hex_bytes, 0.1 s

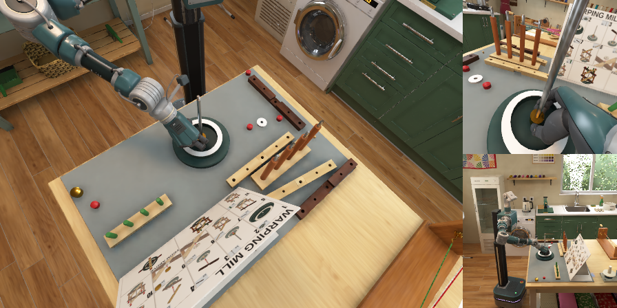R -48 677 368, 34 91 23, 58 -1 -82, 24, tips 15 27 124, 24 67 126, 6 66 125, -10 42 56, -22 42 51. Base. Camera 726, 8 91 41, 100 -9 0

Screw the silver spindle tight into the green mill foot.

80080080077480292DE6D800800800800800800800800800800800800800800800800800800
